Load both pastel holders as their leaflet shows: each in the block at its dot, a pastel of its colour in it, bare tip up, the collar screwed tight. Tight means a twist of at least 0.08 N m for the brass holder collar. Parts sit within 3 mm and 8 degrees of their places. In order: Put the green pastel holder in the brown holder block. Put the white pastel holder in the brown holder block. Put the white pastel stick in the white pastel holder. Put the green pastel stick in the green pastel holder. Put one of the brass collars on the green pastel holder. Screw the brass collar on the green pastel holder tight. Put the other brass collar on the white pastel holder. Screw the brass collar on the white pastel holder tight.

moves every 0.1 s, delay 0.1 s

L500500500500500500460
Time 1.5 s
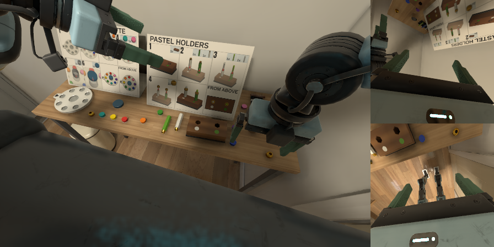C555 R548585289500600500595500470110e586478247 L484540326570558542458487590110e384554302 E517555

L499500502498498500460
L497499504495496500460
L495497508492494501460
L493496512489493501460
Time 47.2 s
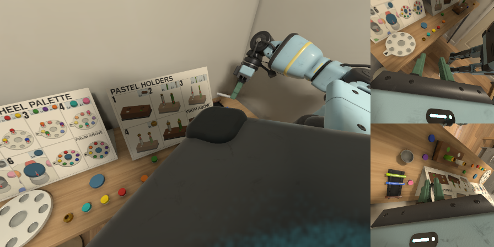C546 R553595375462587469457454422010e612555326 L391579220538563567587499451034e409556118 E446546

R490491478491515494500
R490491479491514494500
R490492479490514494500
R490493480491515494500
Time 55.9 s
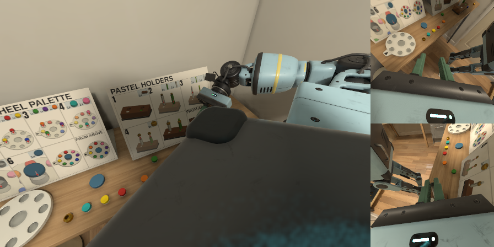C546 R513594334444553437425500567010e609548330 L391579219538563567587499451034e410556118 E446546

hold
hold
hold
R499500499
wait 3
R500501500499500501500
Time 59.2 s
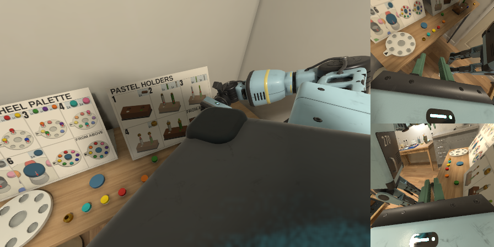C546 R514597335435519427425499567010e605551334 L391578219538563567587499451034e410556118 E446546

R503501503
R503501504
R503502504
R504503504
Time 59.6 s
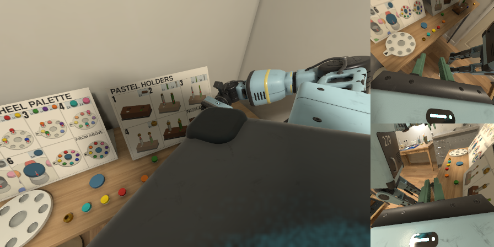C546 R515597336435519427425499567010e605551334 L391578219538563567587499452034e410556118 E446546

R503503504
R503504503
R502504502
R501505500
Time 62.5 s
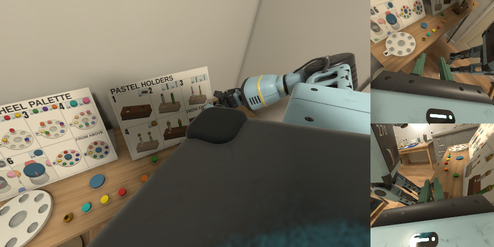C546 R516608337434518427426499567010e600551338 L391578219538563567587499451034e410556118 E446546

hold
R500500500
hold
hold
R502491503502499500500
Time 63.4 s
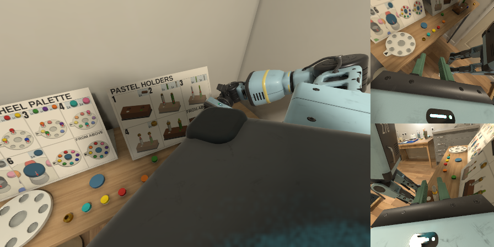C546 R518602340435523427424489564025e603550336 L391578219538563567587499451034e410556118 E446546

R507498509516496508500
R507499509516495508500
R508499510517495508500
R509499512517494507500
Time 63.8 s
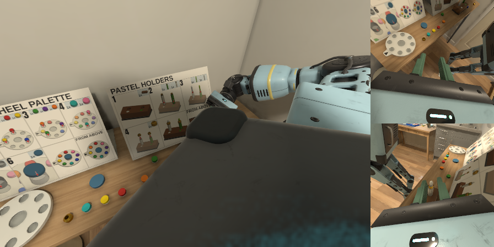C546 R522601344437533430423466554025e606550333 L391578219538563567587499452034e410556118 E446546

R510500513516494507500e503503497
R510500513516494507500e503504497
R511500513516493507500e503503497
R511500514516492506500
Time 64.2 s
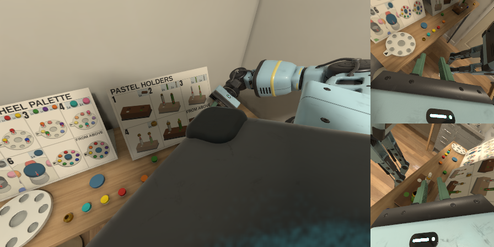C546 R525601349438542434424448538025e608551331 L391579219538563567587499451034e410556118 E446546

R512501515516492506500
R513501515515492506500
R513501516515492506500
R513501517516491506500
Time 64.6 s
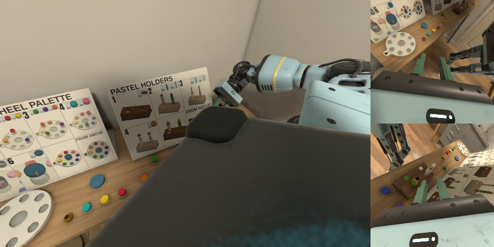C546 R531602356441553439427433512025e608552331 L390579220538563567587499452034e409556118 E446546

R513502517516490505500
R514502517515490505500
R514502517515490505500e499504501
R514503517515490504500
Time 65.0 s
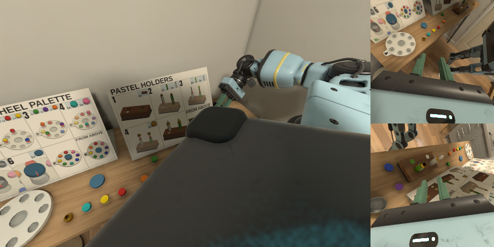C546 R537602363445561444432428488025e608552331 L391579220538563567587499451034e409556118 E446546

R515503517514489504500
R514502518514489504500
R514504518514488504500
R515504518514488504500
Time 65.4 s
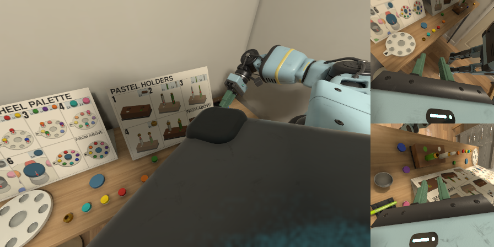C546 R544603371449571451442430459025e608552331 L391578219538563567587499451034e410556118 E446546

R515504517514488503500
R514505517514487502500
R514505517514487502500
R514505517513487502500e497504504
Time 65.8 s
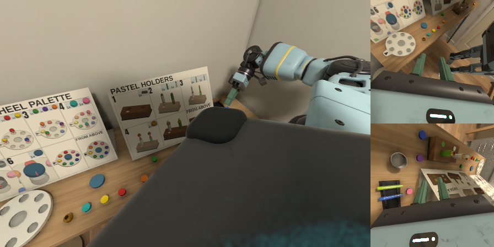C546 R550605379454578457456439435025e607552332 L391579219538563567587499452034e410556118 E446546

R514506517513486502500
R513506517513486502500
R513507516512486502500
R513507515512486501500
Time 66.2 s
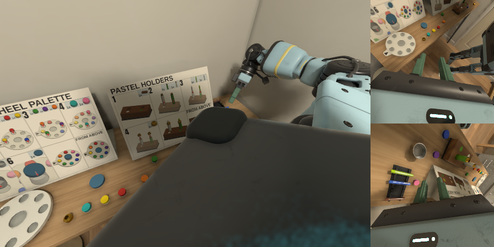C546 R557608386459584465473452416025e606552333 L391578219538563567587499451034e410556118 E446546

R513508515512486500500
R512508514512485500500
R511508514511485500500
R511508514511485500500
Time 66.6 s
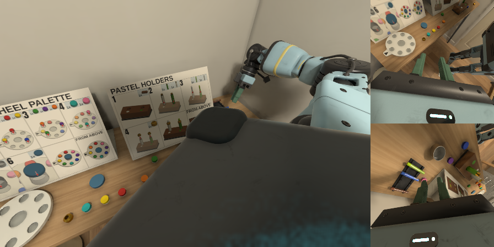C546 R561611392465589471491466406025e604552335 L391578219538563567587499451034e410556118 E446546

R511509513511485499500
R510510511511484499500
R509510510510484499500
R508511510510484498500
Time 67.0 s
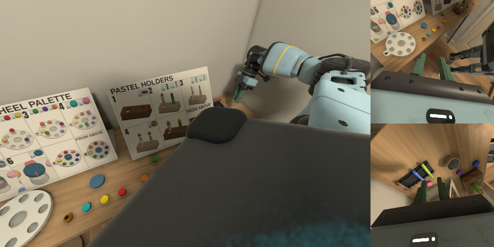C546 R566615398472594480516484403025e603552336 L391578219538563567587499451034e410556118 E446546

R507511510510485498500e502504499
R505511507509486498500
R503512504507488498500
R501514501505492499500
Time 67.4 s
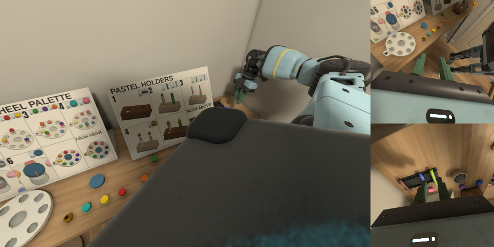C546 R569620402478597488537497407025e603552335 L391578219538563567587499451034e410556118 E446546

R500514500503496500500
R500509500501498500500
hold
hold
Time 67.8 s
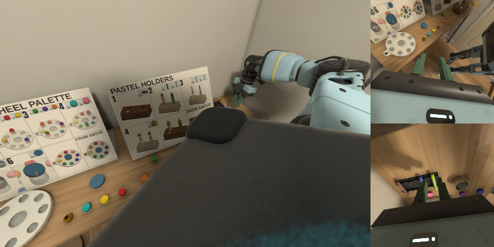C546 R569625402479597490543500410025e603552335 L391578219538563567587499451034e410556118 E446546

hold
R499507499
R499515499
R499519499
R499520499
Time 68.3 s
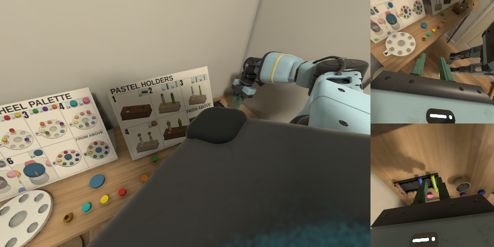C546 R569627401479597490543500410025e603552336 L391578219538563567587499452034e410556118 E446546

R499516499
R499511499
R500506499
hold
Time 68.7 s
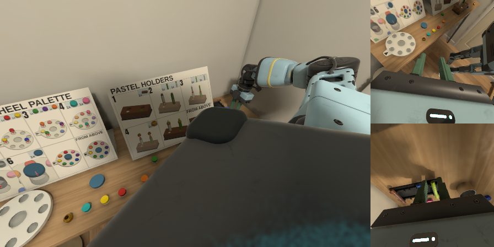C546 R568635401479597490543500410025e601552338 L391578219538563567587499452034e410556118 E446546

hold
R500500500500500500475
hold
hold
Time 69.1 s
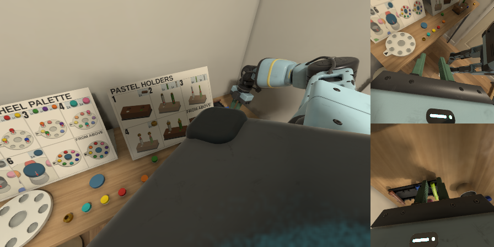C546 R568636401479597490543500410022e601553338 L391578219538563567587499451034e410556118 E446546

hold
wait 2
R500489500500502500500
R499478500499504500500
R498474498497509500500
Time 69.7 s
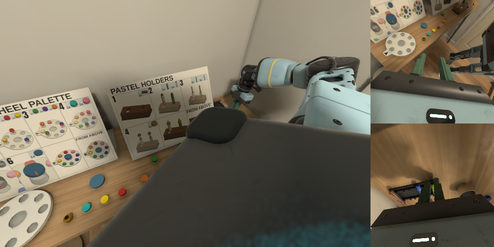C546 R568634401479597491542500409010e601552337 L391578219538563567587499451034e410556118 E446546

R496476496495514501500e507502494
R495477493494516502500
R494478492493517502500
R494479492493517502500
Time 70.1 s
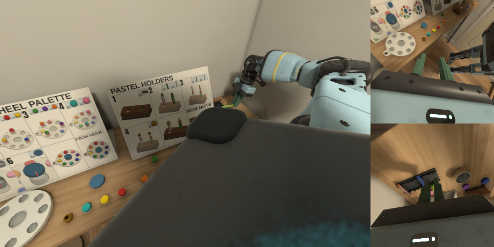C546 R567624400477597489527496404010e605552334 L391578219538563567587499451034e410556118 E446546

R493479492493517502500
R493481490492518502500
R493483489492518501500
R492483489492517501500e506503493
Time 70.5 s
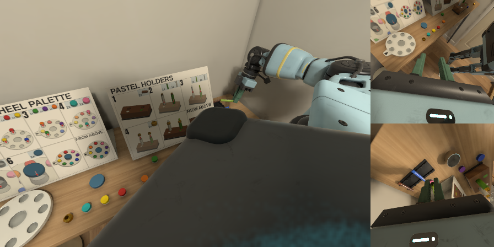C546 R564614395470594485499484401010e607552332 L391578219538563567587499451034e410556118 E446546

R492483489492517501500
R491484489492517501500
R491486487491516501500
R491487487491516501500
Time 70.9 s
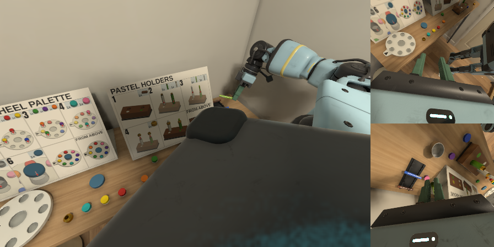C546 R561607391465592482476473407010e610553329 L391578219538563567587499452034e410556118 E446546

R491487487490517500500
R490488486490517500500
R490489486490516501500
R490489486490516501500e505504493
